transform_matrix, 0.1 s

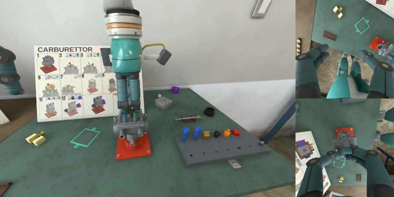R 407 -6 144, 1 0 -100, -100 5 -1, 0, tips 0 -8 130, 12 -2 127, -12 10 133. L 370 235 219, 1 0 -100, 34 -94 0, 80, tips 0 49 146, 12 -48 146, -12 -48 146. Base. Head -9 29. Camera 198 -14 281, 87 -13 -48, -15 -99 0
right matrix: -0.050 -0.999 0.005 0.407 -0.999 0.050 -0.003 -0.006 0.003 -0.006 -1.000 0.144; gripper: 0.000; thumb: 0.000 -0.008 0.130; index: 0.012 -0.002 0.127; middle: -0.012 0.010 0.133
left matrix: 0.939 0.343 0.006 0.370 0.343 -0.939 -0.002 0.235 0.004 0.004 -1.000 0.219; gripper: 0.080; thumb: 0.000 0.049 0.146; index: 0.012 -0.048 0.146; middle: -0.012 -0.048 0.146
base: 0.000 0.000 0.000
head: -0.150 0.500

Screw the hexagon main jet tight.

right matrix: -0.089 -0.996 0.005 0.406 -0.996 0.089 -0.006 -0.006 0.006 -0.005 -1.000 0.143; thumb: 0.000 -0.004 0.127; index: 0.012 -0.005 0.126; middle: -0.012 0.003 0.129
left matrix: 0.939 0.343 0.006 0.369 0.343 -0.939 -0.002 0.235 0.005 0.004 -1.000 0.219; gripper: 0.081
head: -0.147 0.499
